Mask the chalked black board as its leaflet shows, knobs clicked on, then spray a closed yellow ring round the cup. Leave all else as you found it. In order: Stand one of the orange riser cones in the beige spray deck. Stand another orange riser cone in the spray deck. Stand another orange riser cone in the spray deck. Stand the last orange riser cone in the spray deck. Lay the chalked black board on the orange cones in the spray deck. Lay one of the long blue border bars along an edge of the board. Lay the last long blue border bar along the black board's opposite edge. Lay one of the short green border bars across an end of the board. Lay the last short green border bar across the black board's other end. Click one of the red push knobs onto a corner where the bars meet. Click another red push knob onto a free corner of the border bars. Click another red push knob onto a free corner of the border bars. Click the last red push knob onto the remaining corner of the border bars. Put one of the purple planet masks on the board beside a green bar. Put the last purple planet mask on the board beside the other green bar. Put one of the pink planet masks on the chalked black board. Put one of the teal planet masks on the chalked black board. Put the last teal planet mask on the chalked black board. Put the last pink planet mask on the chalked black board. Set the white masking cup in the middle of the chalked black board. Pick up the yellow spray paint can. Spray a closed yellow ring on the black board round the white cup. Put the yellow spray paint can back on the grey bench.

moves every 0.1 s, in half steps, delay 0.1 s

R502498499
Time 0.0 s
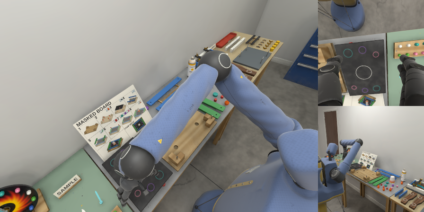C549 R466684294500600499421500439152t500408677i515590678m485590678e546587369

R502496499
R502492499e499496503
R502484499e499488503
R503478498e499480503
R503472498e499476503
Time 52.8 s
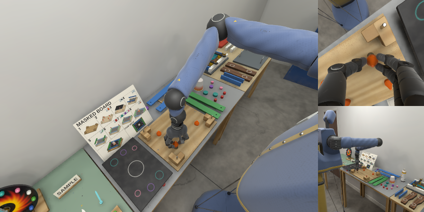C549 R511706356499600499402499480023t500478676i515524678m485523678e567579438

hold
Rt500514495m500488496
hold
R501504497502502499500
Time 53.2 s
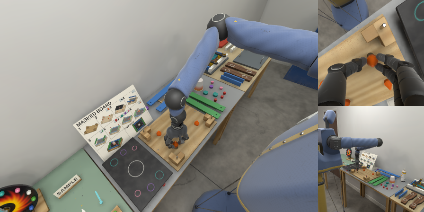C549 R511706356499600499402499480023t500478676i515524678m485523678e567580438

R504516502
R505526504502500499500
R504532502
R503530501
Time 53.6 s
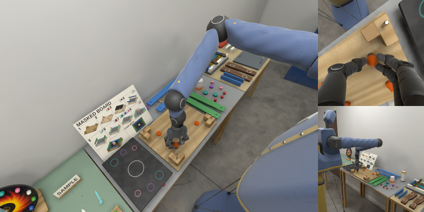C549 R512710357499600500402499481023t500478676i515523678m485523678e567582438

R502526499
R501518497
hold
hold
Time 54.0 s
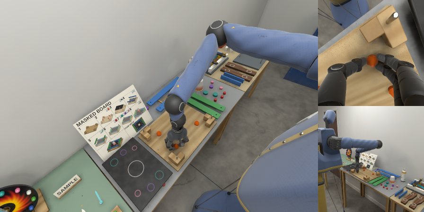C549 R512716358500600500402500481023t500478676i515523678m485523678e568587437

hold
hold
R499498498t500508498i500493498m500493498
Rt500501500i500499500m500499500
Rt500499500i500501500m500501500
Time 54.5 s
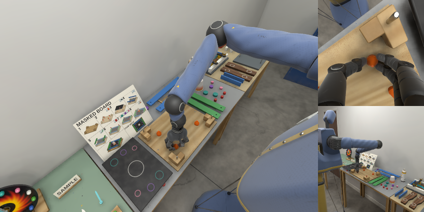C549 R512716358499600500402499481023t500477676i515523678m485523678e568587437

Rt500498499i500503500m500503500
Rt500497499i500504500m500504500
Rt500492500i500507500m500507500
Rt500491500i500507500m500507500
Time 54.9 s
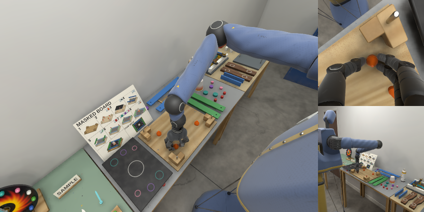C549 R512716358499600500402499481028t500475677i515526678m485525678e568587437

Ri500504500m500505500
Rt500497500i500502500m500502500
hold
R501490497e497486499
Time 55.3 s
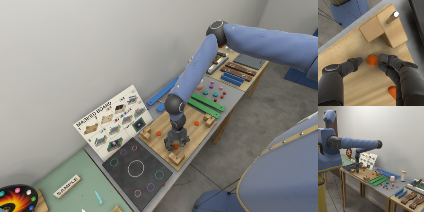C549 R512716358499600500402499481044t500466676i515532678m485532678e568587437

R501474497e498476501
R498460497
R499456498
R498454497
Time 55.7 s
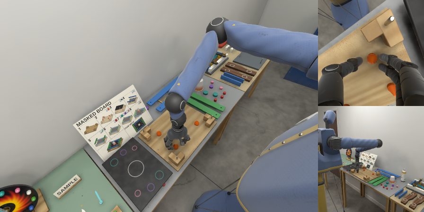C549 R512712358499600500402499480044t500466676i515532678m485532678e567583438

R492448495
R477444493499504503500
R455444487500508512500
R440452482502510522500e497478499
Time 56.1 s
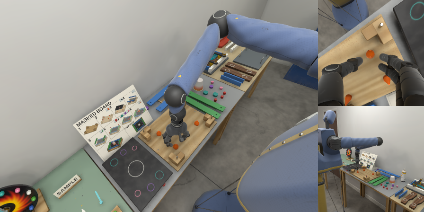C549 R510700357498600500402498482044t500466676i515532678m485532678e568576438

R432466480501510529500e501492502
R429478480500510535500e510512508
R432490480499508538500e515528510
R434496484499508540500e522540513
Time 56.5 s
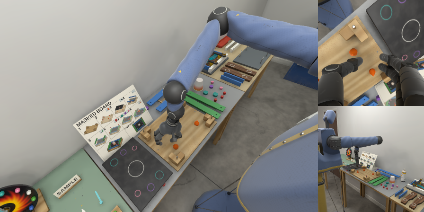C549 R497693354482598501402482488044t500466676i515532678m485532678e567573438

R436500483499508540500e524550516
R436502480498508539500
R438506479498506539500
R441514480498506539500
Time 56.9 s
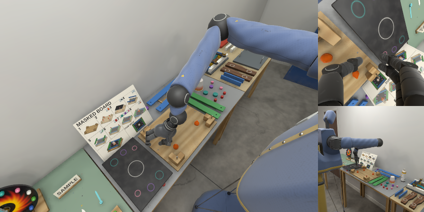C549 R480691351452588502412452495044t500466676i515533678m485532678e569582439

R443512483497506542500e548588513
R447512485496504540500e559592516
R455512487497504534500e567610514
R463512489498504532500e569614505
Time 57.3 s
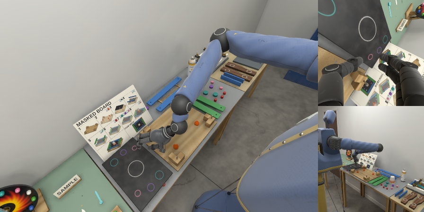C549 R466694347430572503428430500044t500466676i515533678m485532678e576599441

R469514488498502532500e558596500
R473514490499502529500e544578495
R479512492499500526500e529562490
R487510494500500523500e520546490
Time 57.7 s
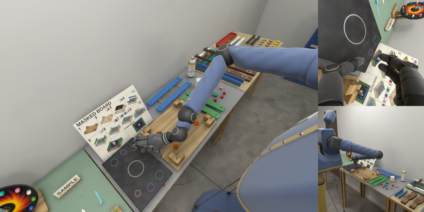C549 R459696345418558504442418502044t500466676i515533678m485532678e586620440

R495508499500500516500e516534492
R500504500501500509500
hold
hold
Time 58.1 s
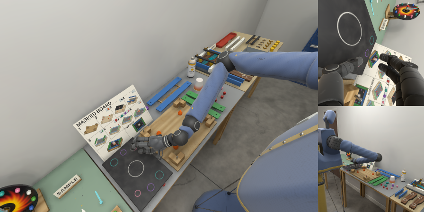C549 R457697345412547504453412503044t500466676i515533678m485532678e589627438

hold
R500500496
hold
R501502495
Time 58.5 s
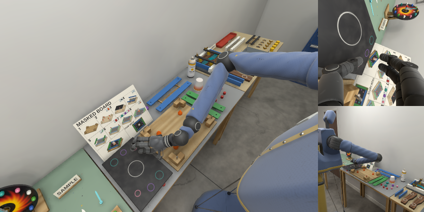C549 R457697345411546504454411503044t500466676i515533678m485532678e589627438

hold
R501500497
hold
hold
hold
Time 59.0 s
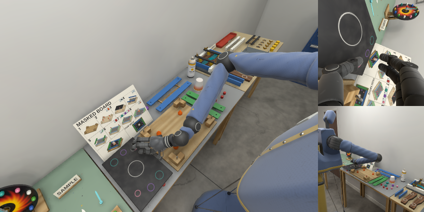C549 R457698345411546504454411503044t500466676i515533678m485532678e589628438

B497502498
B493506494
B487511488
B481516483
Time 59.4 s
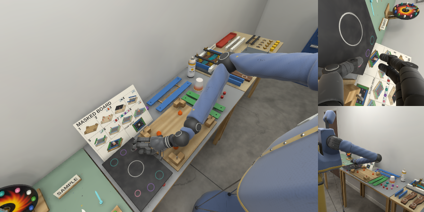C549 R458698345411546505454411503044t500466676i515533678m485532678e590628436

B476520479
B471524475
B466529471
B462533466
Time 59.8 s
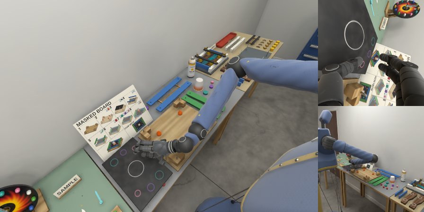C549 R461698340412546510454411506044t500466676i515533678m485532678e600628424

B458536462
B455539460
B453541458
B449544455
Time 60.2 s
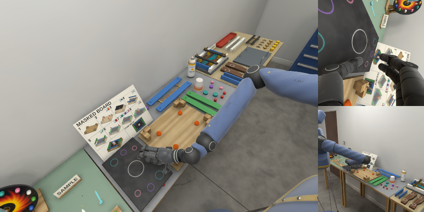C549 R469698332414546521456411511044t500466676i515533678m485532678e615628401

B448546453
B447547453
B446548451
B446547452
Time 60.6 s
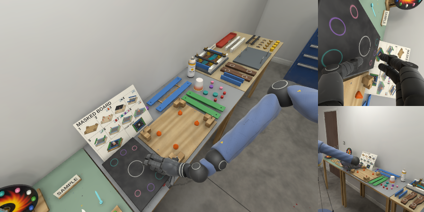C549 R476698321418546533458411518044t500466676i515533678m485532678e630628369

B447547453
B448546453
B450544454
B451542457
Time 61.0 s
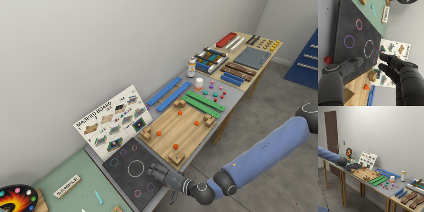C549 R480698311423546544460411523044t500466676i515533678m485532678e640628335

B454540460
B458536463
B462533466
B466529470
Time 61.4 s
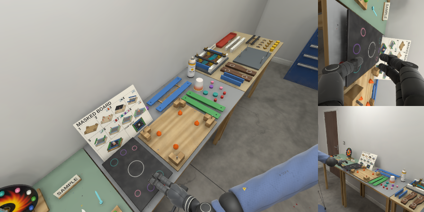C549 R484698300429546553463411528044t500466676i515533678m485532678e646628304

B470526474
B476521478
B481516483
B486512488
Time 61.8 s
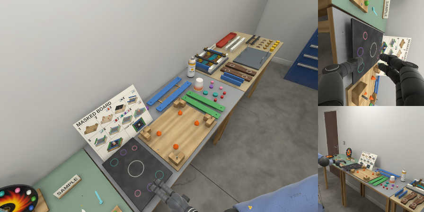C549 R485698293433546558466411531044t500466676i515533678m485532678e647628284

B492507493
hold
hold
R500516500
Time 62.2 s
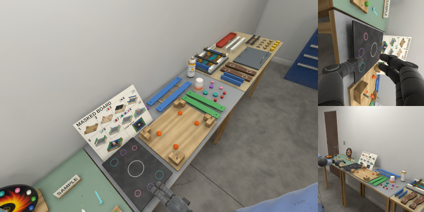C549 R486698292435546560467411531044t500466676i515533678m485532678e647628278

R498534501
R498550501e490522492
R500556507e489522493
R494554513e488524491
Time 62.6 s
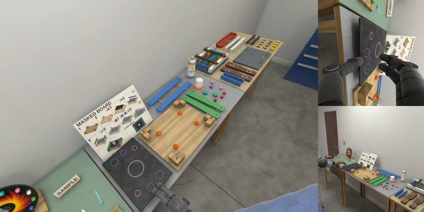C549 R486706293435546560467411531044t500466676i515533678m485532678e646631277

R485542518500502500500e484522493
R477520523e478512499
R469506526e476504503
R467498527e477498505
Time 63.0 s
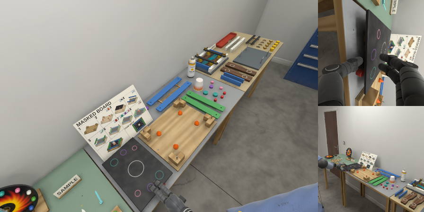C549 R483714298435546561467411532044t500466676i515533678m485532678e642635275

R467498527
R467498527
R467498527
R471498525e477498505
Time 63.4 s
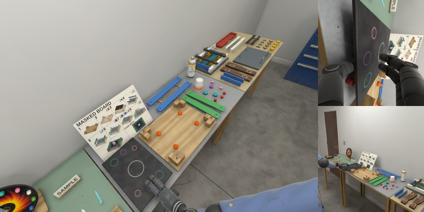C549 R476714303435546561467411532044t500466676i515533678m485532678e637636276

R475498520e478496506
R484498512
hold
hold
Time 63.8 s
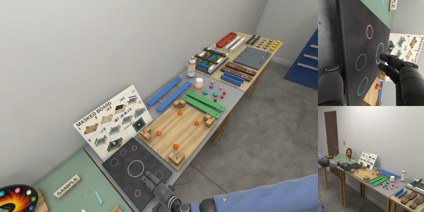C549 R472714308435546561467411532044t500466676i515533678m485532678e633635277

hold
hold
hold
R497496499
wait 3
R498498497i500495500m500495500
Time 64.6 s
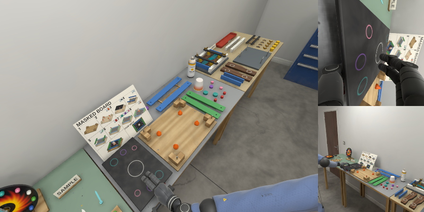C549 R472714308435546561467411532044t500466677i515533678m485532678e633635277

R500498496
Ri500495500m500495500
R501498497i500495500m500495500
R501498497i500495500m500495500
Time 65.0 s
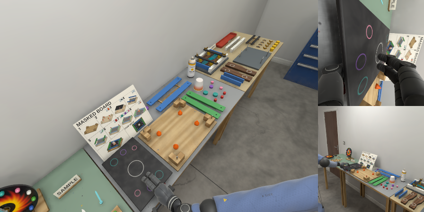C549 R472714308435546561467411532040t500466677i515528678m485528678e633635277

R501498495i500495500m500495500
Ri500495500m500495500
R500498496i500495500m500495500
R500496496505500504500i500495500m500495500
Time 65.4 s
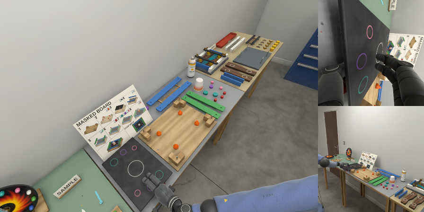C549 R472714307435546561467411532034t500465677i515522678m485522678e633635277

R500492496510500508500i500495500m500495500
R498490497511500510500i500495500m500495500
R499490498512500512500i500495500m500495500
R499488498513500513500t500501500i500495500m500495500
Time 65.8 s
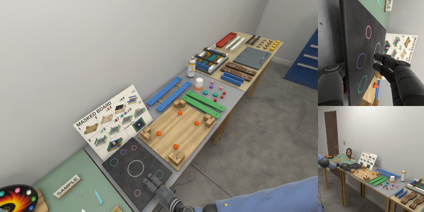C549 R472712307432538563472408526029t500464677i515516678m485516678e633637277

R498488497512500512500i500494500m500495500e490512495
R498488497512500512500t500501500i500494500m500495500e488512496
R497488499513500513500i500494500m500495500e489516493
R499488498513500513500t500506499i500498499m500498499
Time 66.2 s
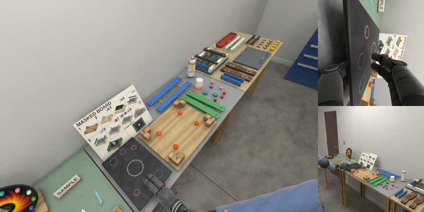C549 R473710307430528565480404519025t500463677i515510678m485511678e631639275

R498486497512500512500t500517495i500492495m500491495
R498488497512502512500t500529490i500484491m500484491e496532481
R498490497513502513500t500534486i500479488m500479488e501544474
R500488496513500513500t500525489i500484491m500484491e504546472
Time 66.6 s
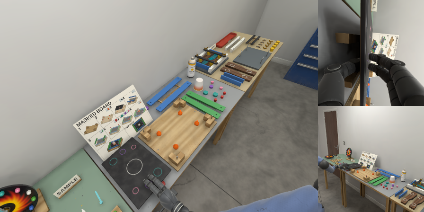C549 R473707307428514568490401510004t500475674i515502674m485502674e629644273

R501488497512500512500t500526489i500481491m500481491e504542472
R501486497512500512500i500481490
R500484496513500513500i500480490
R498484497513500513500t500526489m500481489
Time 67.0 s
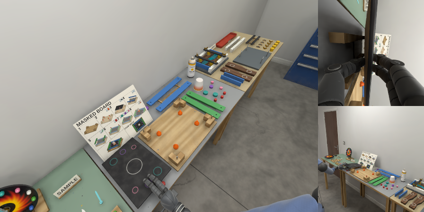C549 R473705307427503568498400502003t500476674i515502675m485502675e630652267

R500478496513500513500
R503464493512500512500e494510494
R505450490511502510500i500479487m500480488e498498501
R506428491507502508500e509482511
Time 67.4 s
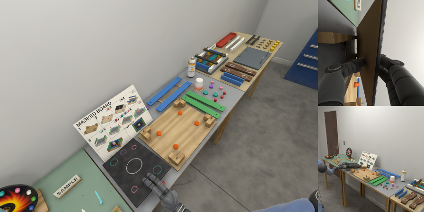C549 R474698306427490568507401493004t500476673i515503676m485503676e629656265

R506412491e520466521
R506402491t500524491i500477486m500477486e523456526
R505400490e521456527
R504404491t500522492i500474484m500474484e519458524
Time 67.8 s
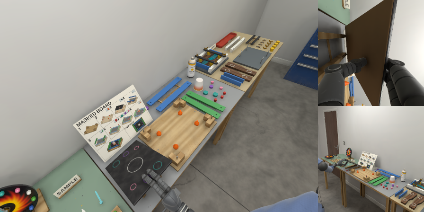C549 R476680304428488568508401492004t500478672i515505677m485505677e632649269

R503414493e516464518
R501434495e511472514
R500452496e508482509
R500474496
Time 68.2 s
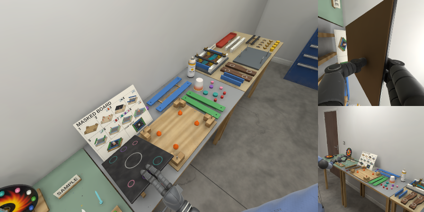C549 R477664303428489568508401492004t500478672i515504677m485505677e636640274

hold
hold
Rt500521493i500473483m500474483
R496496498505498504500
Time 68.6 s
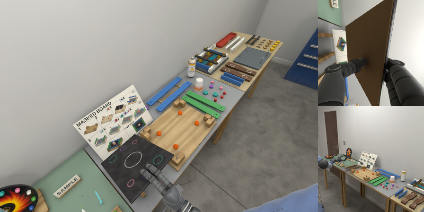C549 R477662303428488568508401492004t500478672i515504677m485505677e637639275

B502497504
R497496499505500504500 B506491512
B512485522
B517479531
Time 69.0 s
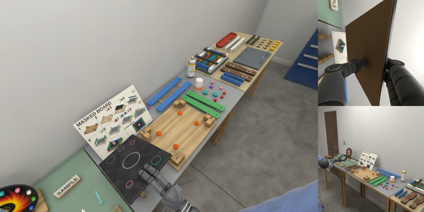C549 R475662302426487566510401491004t500478673i515504677m485505677e636639277

B522472540
Rt500520493i500473482m500473482 B527467547
B531463555
B535459561
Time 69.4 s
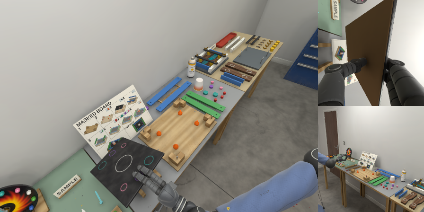C549 R468662301418487556511401492004t500477673i515504677m485505677e631639294

B538455567
B541452572
Rt500520494i500472482m500472482 B544449576
B546447578
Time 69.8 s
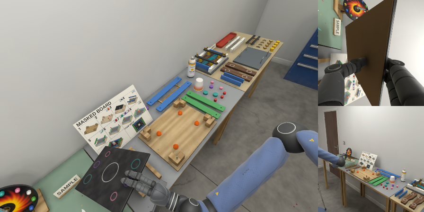C549 R456662296408487538512401495004t500477673i515504677m485505677e618639322

B546446579
B547446580
R499496494 B547447580
R498498497502500503500 B545449577
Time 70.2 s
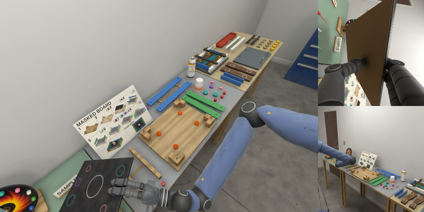C549 R444662287402487515513401498005t500477673i515504677m485504677e595639351

Rt500519495i500472481m500472481 B543451574
B541452570
B538455566
B534460560
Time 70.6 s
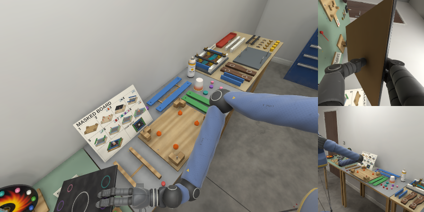C549 R436662278401487495513401500005t500477673i515504677m485504677e567639373

B530464553
B526468546
B521474538
Rt500519495i500471480m500471480 B517479530
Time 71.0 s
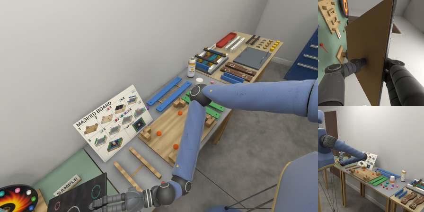C549 R430662269404487477513401503005t500477673i515504677m485504677e545639384

B512485521
B506492511
hold
hold
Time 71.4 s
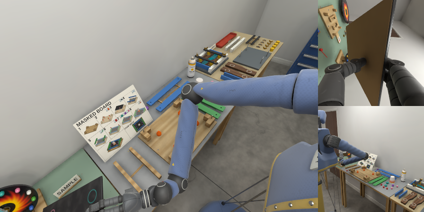C549 R429662266405487472513401503005t500477673i515504677m485504677e535639388

hold
R500496500
hold
Rt500518495i500470479
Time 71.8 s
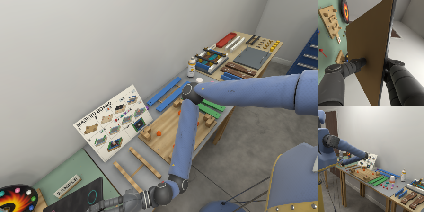C549 R429662266405487472513401503005t500477673i515504677m485504677e535639389

hold
hold
R513494513499496503500
R527492533501490502500t500518496m500470479e521460555
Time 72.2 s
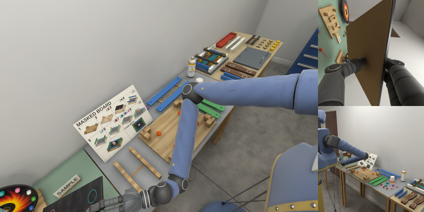C549 R429662266405487472513401503005t500477673i515504677m485504677e535639389

R539488553501488502500e534446575
R546486565501488502500e547446582
R554484575499488503500e557442587
R555484576499488503500
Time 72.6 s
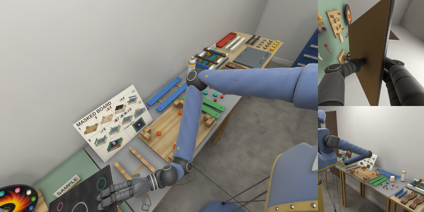C549 R438660279407489464511401503005t500476674i515503677m485503677e542629403

R556486574501490502500e567442581
R556488574501490502500e569442575
R554486575499490503500e574442572
R555486576499490503500e579442569
